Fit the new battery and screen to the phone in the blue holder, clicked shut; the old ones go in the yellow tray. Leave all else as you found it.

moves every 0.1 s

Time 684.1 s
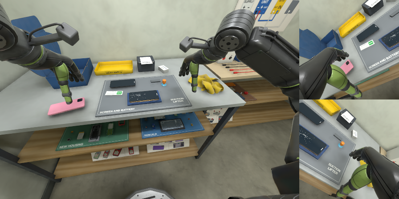C542 R541564346500600499481501598096t515488623i521606624m504606625r487607622l472604602e611548299 L441554321501600500520500402096t515512623i521394624m504394625r487393622l472396602e383532261

R500499499 L500499499
hold
Li501500500r500511501l500502501
Li502500500m501500500r500542494l502524507
Li502500500m502500500r502563467l506554496
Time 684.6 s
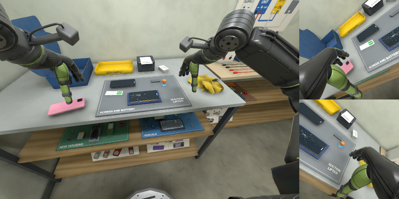C542 R541564346500600499481501598096t515488623i521606624m504606625r487607622l472604602e611548299 L441554321501600500520499402096t515512623i523395624m505394625r487425619l473413608e383532261

Lr503549448l507560468
Lr502521458l505536455
Ll501510466
Ll500499485
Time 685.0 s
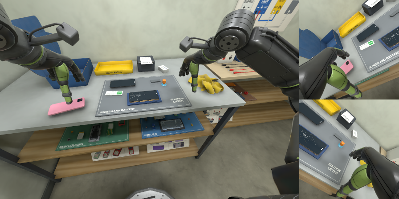C542 R541564346500600499481501598096t515488623i521606624m504606625r487607622l472604602e611548299 L441554321501600500520499402096t515512623i523394624m506394625r490461570l479462564e383532261

Lr500500498
Lr500500498l500499497 B501500496
Lr500500498 B504501486
Lr500500498 B509502471
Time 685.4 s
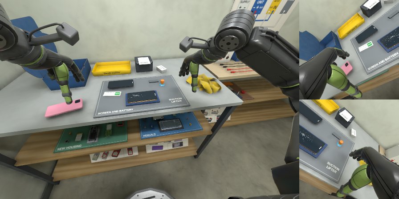C542 R541563346500600500481500598096t515488623i521606624m504606625r487607622l472604602e610548300 L441554321501600500520500402096t515512623i523394624m506394625r490461568l478461560e382532259

B513502458
Lr500499499l501500500 B517502447
Lr500499499 B520503438
B522503431
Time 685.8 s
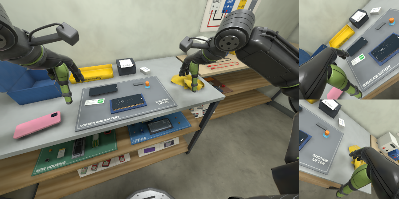C542 R541564346500600499481501598096t515488623i521606624m504606625r487607622l472604602e609548301 L441554321501600500520500402096t515512623i523394624m506394625r490460567l479461559e382532256

B523503426
B522503426
B522503429
B520503437
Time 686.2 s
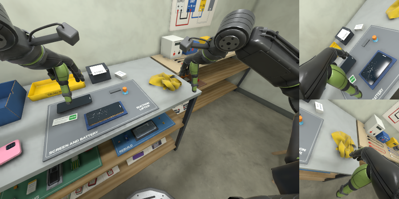C542 R541564346500600499481501598096t515488623i521606624m504606625r487607622l472604602e611548298 L441554321501600499520499402096t515512623i523394624m506394625r490460566l479461559e383532261

B517503444
B514502454
B511501466
B506501481
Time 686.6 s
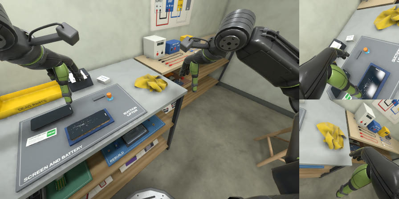C543 R541564346500600499481501598096t515488623i521606624m504606625r487607622l472604602e611548299 L441554321501600499520499402096t515512623i523394624m506394625r490460566l479461559e383531259

hold
hold
hold
hold
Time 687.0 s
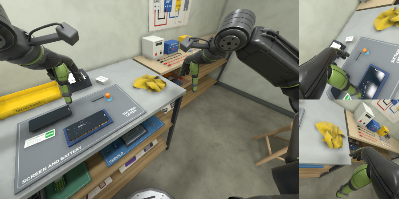C542 R541563346500600500481500598096t515488623i521606624m504606625r487607622l472604602e611548299 L441554321501600500520500402096t515512623i523394624m506394625r490460566l479461559e383531261

hold
L503499512500504500500t500491501i500512501m500509500
L506499526501508500500t500488501i500515501m500512500
L509499537501511500500t500486501i501513500m500512500
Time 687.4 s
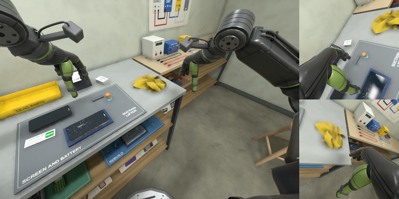C542 R541564346500600499481501598096t515488623i521606624m504606625r487607622l472604602e611548299 L443554329501600500512500401081t515502624i523408625m506404625r490460566l479461559e384532264

L511500543501513500500t500488500i501511500m500512500
L510508541502514500500t500488500i500511500m500512500
L508518536502515500500t500489500i500505500m500512500
L506531526502514500500t500496500i500504500m500505500e502517508
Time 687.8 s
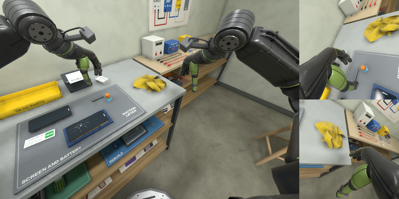C542 R541564346500600499481501598096t515488623i521606624m504606625r487607622l472604602e611548298 L447560346500600501490501400054t515488624i524418625m506419625r490460566l479461559e390536272

L504540518502514500500t500497500m500503500
L502544514502514500500t500494499i500505499m500503499r500500499
L502542513502513499500t500498500i500501500m500502500
L502533511501510499500t500492500i499504500m500505500r500500499l500500499
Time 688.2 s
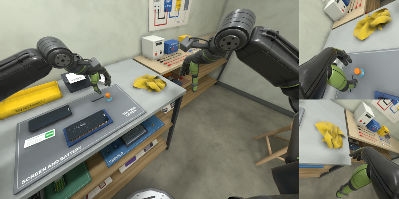C542 R541563346500600499481501598096t515488623i521606624m504606625r487607622l472604602e611548298 L448579352501600502471503404047t515484624i524422625m506421625r490460566l479461559e389546274

L502522507501506500500t500502500i500499500m500499500r500500501l500500501
L501511503501503500500r500500501l500500501
hold
hold
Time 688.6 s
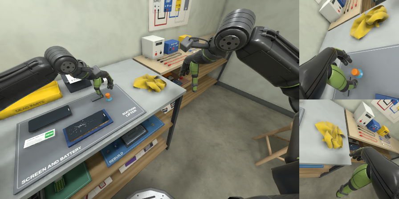C542 R541563346500600499481501598096t515488623i521606624m504606625r487607622l472604602e611548298 L449583354501600503467503406050t515486624i524421625m506420625r490460567l479461560e389550274

Lr500500499
hold
hold
L500498498
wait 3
L500500499
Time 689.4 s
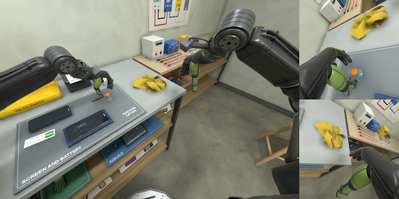C542 R541564346500600499481501598096t515488623i521606624m504606625r487607622l472604602e611548298 L449583354501600503467503406050t515486624i524421625m506420625r490460566l479461560e389550274

L500502498
L500504498
L500505498
L500505499
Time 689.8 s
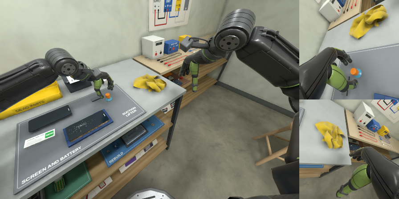C542 R541564346500600499481501598096t515488623i521606624m504606625r487607622l472604602e611548298 L449585353501600503467503406050t515486624i524421625m506420625r490460566l479461560e389551274

L500504499
L500504499
L500504498
L500504498
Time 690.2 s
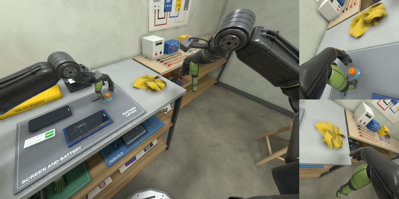C542 R541564346500600499481501598096t515488623i521606624m504606625r487607622l472604602e611548298 L449587353501600503467503406050t515486624i524421625m506420625r490460566l479461560e389552274

L500504499
L500504499
L500504499
L500504499
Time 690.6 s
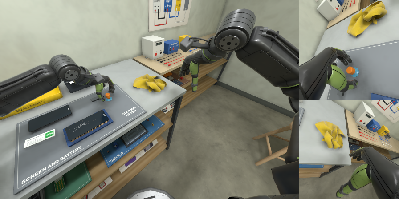C542 R541564346500600499481501598096t515488623i521606624m504606625r487607622l472604602e611548298 L449589353501600503467503406050t515486624i524421625m506420625r490460566l479461560e388553274

L500504499
L500503499
L499503499
L499504499
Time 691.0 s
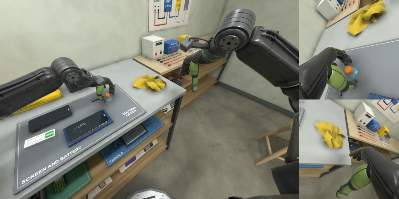C542 R541564346500600499481501598096t515488623i521606624m504606625r487607622l472604602e611548298 L449591353501600503467503406050t515486624i524421625m506420625r490460566l479461560e388554274

L500504499e500499501
L500504499
L500503499
L500504499
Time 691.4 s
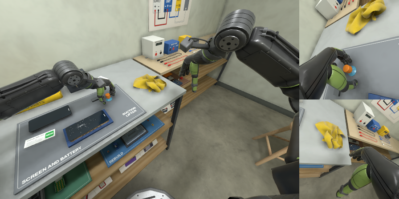C542 R541564346500600499481501598096t515488623i521606624m504606625r487607622l472604602e611548298 L449594353501600503467503406050t515486624i524421625m506420625r490460566l479461560e388555273

L500504500
L500504500
L500499499
hold
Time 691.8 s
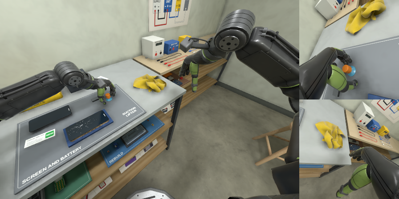C542 R541564346500600499481501598096t515488623i521606624m504606625r487607622l472604602e611548299 L449594353501600503467503406050t515486624i524421625m506420625r490460566l479461560e388555274

Lt500500501
hold
hold
hold
L498498500t500488499i500511500m500511500
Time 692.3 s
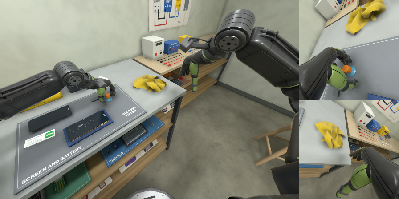C542 R541564346500600499481501598096t515488623i521606624m504606625r487607622l472604602e611548298 L449594353501600503467503406050t515485625i524421625m506420625r490460566l479461560e388555274

L498496501500499500500
Lt500488499i500511500m500512500
Lt501496500i500501500m500501500l500500499
Lt502484495i499507498m500507497r500499498l500500498
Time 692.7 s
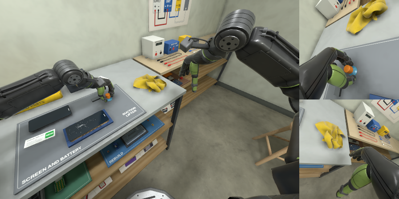C542 R541564346500600499481501598096t515488623i521606624m504606625r487607622l472604602e611548298 L449593354501600503468503405025t515473624i524433625m506433625r490460566l479461560e388554274

Lt500500501i500501500m501500500r500499500l501500500
Lt501490497i499507499m500507498r500500499l500500499
Lt502480492i498511497m500512496r500500497l500500497
Lt498499500i498508500m498507501l500500498
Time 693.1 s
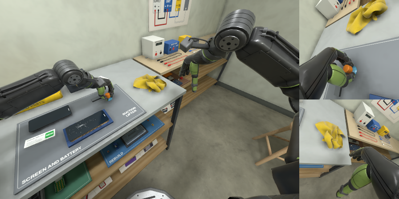C542 R541564346500600499481501598096t515488623i521606624m504606625r487607622l472604602e611548298 L449593354501600503468503405011t516464622i523438624m506437623r490460564l478461558e388554274

Lt499487499i498516493m498515492l501500499
Lt500486498i498516493
Lt502482497i498512495m500511493
Lt502481495i498509497m501508496
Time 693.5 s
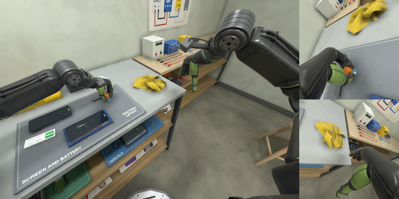C542 R541564346500600499481501598096t515488623i521606624m504606625r487607622l472604602e611548298 L449593354501600503468503405010t515468625i521444623m503443621r490459562l479461557e388554274

hold
Lt501481494m501507496
hold
hold
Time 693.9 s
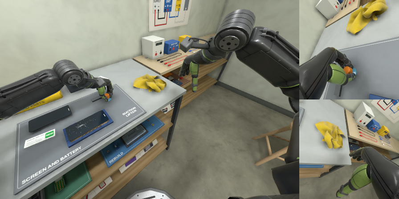C542 R541564346500600499481501598096t515488623i521606624m504606625r487607622l472604602e611548298 L449593354501600503468503405010t515467626i521443624m502443622r490459562l479461557e388554274

hold
L497495493500492499500
L494491486500484499500
L492487479500477499500
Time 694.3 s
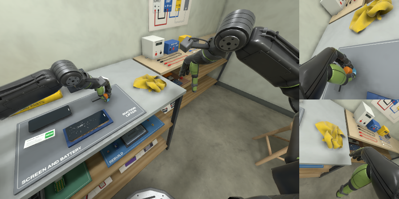C542 R541564346500600499481501598096t515488623i521606624m504606625r487607622l472604602e611548298 L448592351502600503479503402009t516467626i520444623m502442622r490459562l479461557e387554272

L491485474499473499500
L490486472499471499500
L490489472499470499500t499484495i500503499
L490494471499470499500i500502499e501490500
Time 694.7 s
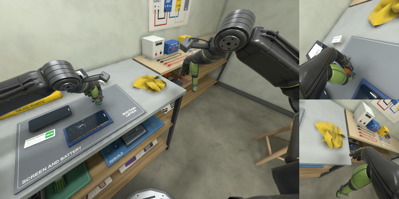C542 R541564346500600499481501598096t515488623i521606624m504606625r487607622l472604602e611548299 L444586339503600503522503402006t516466625i520448622m502441622r490459562l479461557e385550270

L489496470499470499500t499485495m502510495e502491501
L489498469499470499500e502495502
L489499469499470499500t498486495i500502499e503489502
L490499469499470499500e504479501
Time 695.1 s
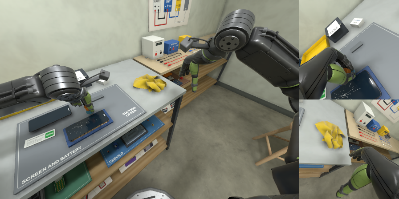C542 R541564346500600499481501598096t515488623i521606624m504606625r487607622l472604602e611548299 L440585328503600504558501418006t516465625i520448622m503441622r490459562l479461557e386546270

L490499469499470500500e505471500
L490500470499471500500e506470499
L490500472499473500500e506470497
L492499477499479500500e506475497
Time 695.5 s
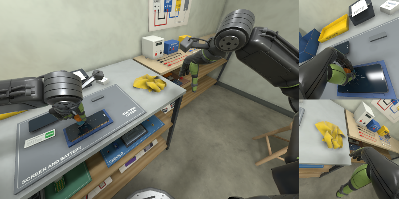C542 R541564346500600499481501598096t515488623i521606624m504606625r487607622l472604602e611548299 L435586314502600506589501455006t516466625i520448622m503441622r490459562l479461557e388534269

L495499484499485500500e504481497
L497499491499492500500e504490499
hold
L500499499
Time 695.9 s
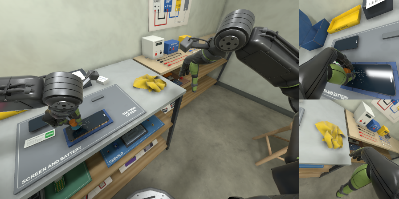C542 R541564346500600499481501598096t515488623i521606624m504606625r487607622l472604602e611548299 L433585310501600505595500468006t516466625i520448622m503441622r490459562l479461557e389529268

hold
L500500500
L500503504498501502500e505497505
L500507507496501504500e510495509
L500508506497500503500e510495508
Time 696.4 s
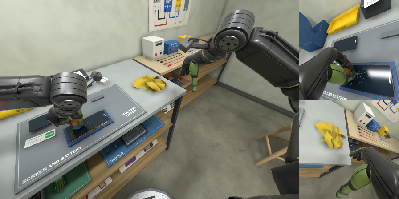C542 R541564346500600499481501598096t515488623i521606624m504606625r487607622l472604602e611548299 L433587312498600502595502467006t516466625i520448622m503441622r490459562l479461557e391528270

L500507503498500502500e506497505
Le502497501
hold
hold
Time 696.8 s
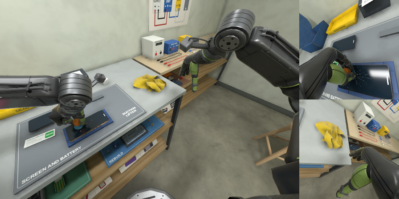C542 R541564346500600499481501598096t515488623i521606624m504606625r487607622l472604602e611548299 L433589313497600500595503467006t516466625i520448622m503441622r490459562l479461557e392527271

hold
Lt499489496m501508496
L499499499t499496499i500501500m500503499e502494499
Lt500501500i500499500m500499500e502493499
Lt500503500i500497500m500497500
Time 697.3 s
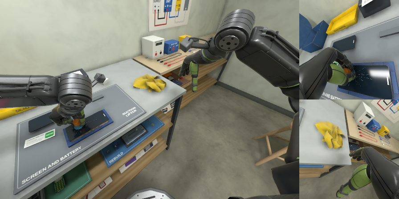C542 R541564346500600499481501598096t515488623i521606624m504606625r487607622l472604602e611548299 L433589313497600500595503467008t516467625i520448622m503440622r490459562l479461557e393525271

Lt500505500i500494500m500495500
Lt499520499i501478503m500480502r500500502l500500501
Lt499518499i502480503m502483503l500500502
Lt499510499i502486502m503491502r500500502
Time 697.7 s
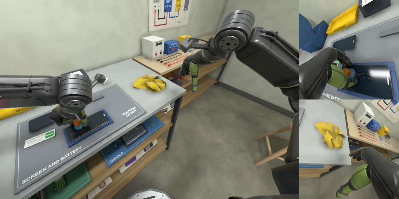C542 R541564346500600499481501598096t515488623i521606624m504606625r487607622l472604602e611548299 L433589313497600500594503467042t516483625i521429625m503423624r490460564l479461558e393525271

Li502495501m503500501r500500502l500500502
Lt500499500
L500499499i501499500
Li500499500
Li500499500
hold
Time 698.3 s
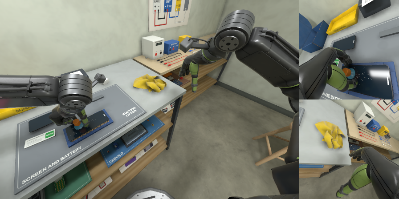C542 R541564346500600499481501598096t515488623i521606624m504606625r487607622l472604602e611548299 L433589313497600500594503467046t515484624i523423625m506423625r490460566l479461560e393525271

L500499498t500494500i500506500m500506500
L500498495t500488500i500512500m500512500
L500497492t500488500e500493496
L500498493t500491499i500504499m500504499l500500499e501492496
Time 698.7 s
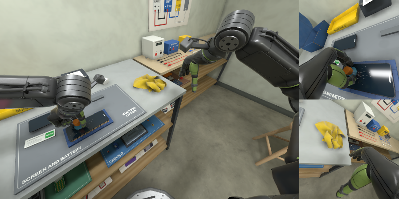C542 R541564346500600499481501598096t515488623i521606624m504606625r487607622l472604602e611548299 L433589311497600500594503467024t515473624i523434625m506434625r490460566l479461560e393524270

L500498497t500499500i500502500m500502500l500501500
Lt500493498i500505499m500505498l500500499
Lt502481494i499512497m500511496r500500497l501500498
Lt500497500i500502500m500502500r500501500l501500500
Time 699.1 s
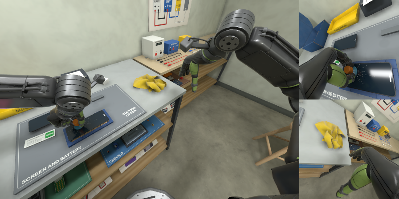C542 R541564346500600499481501598096t515488623i521606624m504606625r487607622l472604602e611548299 L434589310497600500594503467013t516467623i523439624m506438624r490460564l479461558e393523270

L500499499t500495499i500501500m500502500r500500498l500499498
Lt499496501i497509499m498510500r500499497l500499498
Lt504474493i497516494m498516492
Lt504471490
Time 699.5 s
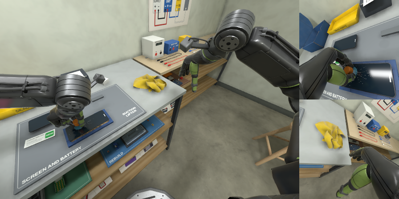C542 R541564346500600499481501598096t515488623i521606624m504606625r487607622l472604602e611548298 L434588311497600500594503467011t516467625i522441625m503441624r490459562l479460556e393523269

Lm500512492
Lt502474490i499512495m501510494
Li498513494
Lm502509495
Lt501476491
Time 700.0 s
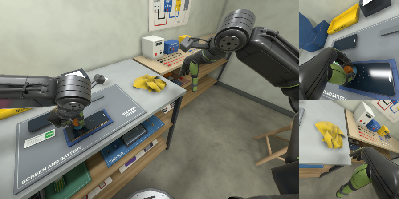C542 R541564346500600499481501598096t515488623i521606624m504606625r487607622l472604602e611548298 L434589310497600500594503467010t516465625i522440624m503441623r490459561l479460556e393523270

hold
hold
L498500499500500496500
L498501499499500493500e492499490
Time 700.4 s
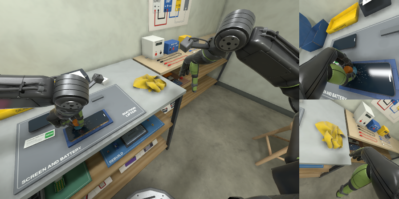C542 R541564346500600499481501598096t515488623i521606624m504606625r487607622l472604602e611548298 L433589311500600500594500467010t516465625i521440624m503440623r490459561l479460556e392523269

L498502499
L499504499e500495497
L499505498e501497499
hold
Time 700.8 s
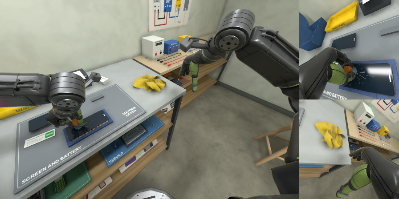C542 R541564346500600499481501598096t515488623i521606624m504606625r487607622l472604602e611548299 L433588311502600500594498467010t516465625i521440624m503441623r490459561l479460556e392521267

L500504498
L500502498
L500500498
L500498499
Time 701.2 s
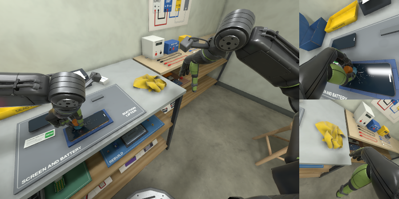C542 R541564346500600499481501598096t515488623i521606624m504606625r487607622l472604602e611548299 L433588310502600499594498467010t516465625i521441624m503441623r490459561l479460556e392521267

L500496499
L500496499500500499500
L499495499
L499494499
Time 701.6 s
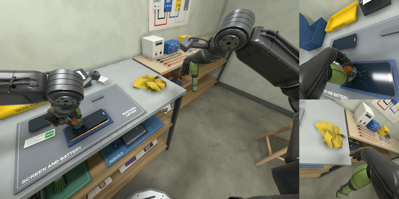C542 R541564346500600499481501598096t515488623i521606624m504606625r487607622l472604602e611548299 L433587310503600499594497467009t516465625i521440624m503441623r490459561l479460556e392521266

L500491499e502492497
L500488499e503488495
L500486499e503487494
L500488498e503489494
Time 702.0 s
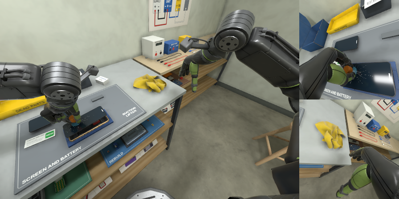C542 R541564346500600499481501598096t515488623i521606624m504606625r487607622l472604602e611548299 L433582311503600500594497467009t516465625i521440624m503441623r490459561l479460556e392517264

L500493499e502494497
L500497499e501498499
hold
hold
L484497504
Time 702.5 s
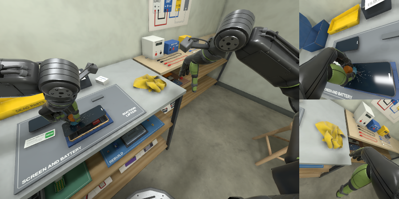C542 R541564346500600499481501598096t515488623i521606624m504606625r487607622l472604602e611548299 L433581310503600499594497467009t516465625i521440624m503441623r490459561l479460556e393515263

L468495509
L456495512
L450494513
L447494514e481511475
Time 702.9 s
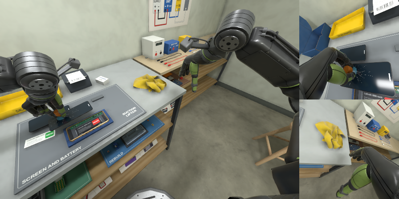C542 R541564346500600499481501598096t515488623i521606624m504606625r487607622l472604602e611548299 L416579316504600499594496467009t516465625i521440624m503441623r490459561l479460556e384520254

L447495515e485510479
L447496516e487512483
L448498516e490511488
L450499520e494509495
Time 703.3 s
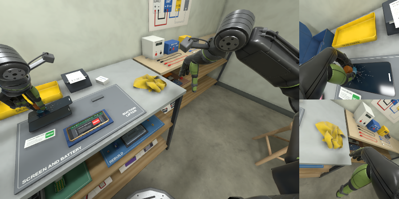C542 R541564346500600499481501598096t515488623i521606624m504606625r487607622l472604602e611548299 L393578323504600499594496467009t516465625i521440624m503441623r490459561l479460556e379525247

L452499526e499506503
L455500531e504503512
L458500534501501501500
L459501535
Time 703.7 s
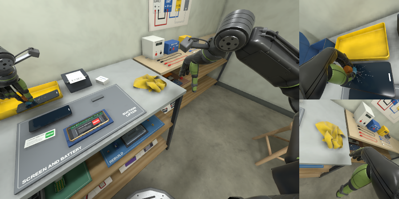C542 R541564346500600499481501598096t515488623i521606624m504606625r487607622l472604602e611548299 L372579335503600499594497467009t516465625i521440624m503441623r490459561l479460556e380527251

L460503536
L460505536501500500500
L461505535
L469504528
